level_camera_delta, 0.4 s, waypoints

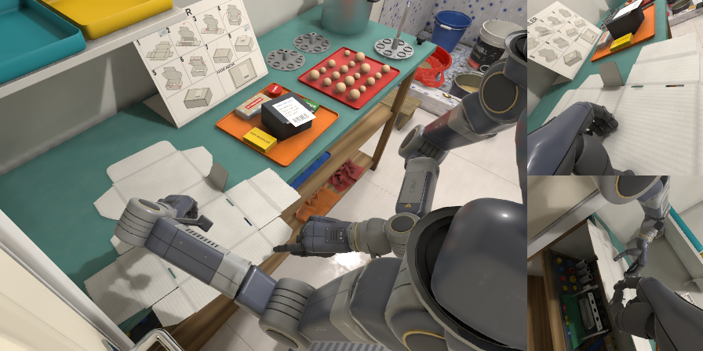R 104 702 382, -30 88 37, -95 -32 -3, 0, tips 33 78 95, 29 110 122, 5 40 64, -10 37 59, -22 37 54. L -166 707 430, 6 100 1, -9 1 -100, 65, tips 16 -5 124, 21 -86 125, 4 -85 124, -12 -87 122, -28 -89 109. Base. Camera 1544, 1 76 65, 100 -2 0

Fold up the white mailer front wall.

R491554487509498506500t500500500i500499500m500500500r500500500l500500501 L501514498500500498498t498496500i500500500m499496502r500500500l500500500 B500500500
